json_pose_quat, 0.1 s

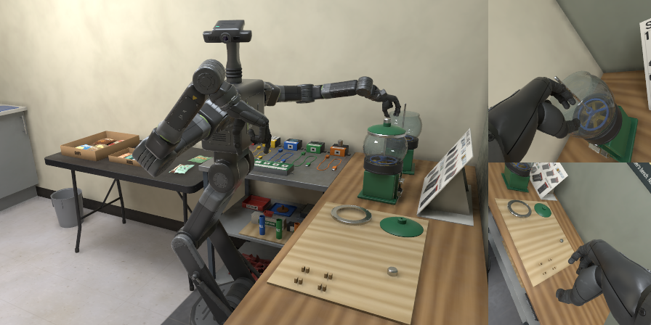R 261 -507 404, 0 0 -100, 88 48 0, 36, tips 15 12 125, 15 81 126, 6 44 74, -10 41 66, -21 39 60. L 569 554 284, 25 22 -94, -68 -65 -33, 26, tips 15 -26 125, 23 -68 126, 6 -67 125, -10 -41 65, -21 -40 59. Base. Camera 617 -1427 718, -36 87 -33, 93 38 -2
{"right": {"position": [0.261, -0.507, 0.404], "rotation": [0.001, -0.510, -0.860, -0.001], "gripper": 0.036, "thumb": [0.015, 0.012, 0.125], "index": [0.015, 0.081, 0.126], "middle": [0.006, 0.044, 0.074], "ring": [-0.010, 0.041, 0.066], "little": [-0.021, 0.039, 0.060]}, "left": {"position": [0.569, 0.554, 0.284], "rotation": [0.153, -0.906, 0.387, -0.073], "gripper": 0.026, "thumb": [0.015, -0.026, 0.125], "index": [0.023, -0.068, 0.126], "middle": [0.006, -0.067, 0.125], "ring": [-0.010, -0.041, 0.065], "little": [-0.021, -0.040, 0.059]}, "base": [0.000, 0.000, 0.000]}

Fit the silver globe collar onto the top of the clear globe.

{"right": {"rotation": [0.001, -0.510, -0.860, 0.000], "thumb": [0.016, 0.011, 0.125]}, "left": {"position": [0.568, 0.552, 0.291], "thumb": [0.015, -0.026, 0.124], "index": [0.023, -0.068, 0.125], "ring": [-0.010, -0.041, 0.066], "little": [-0.021, -0.039, 0.060]}}
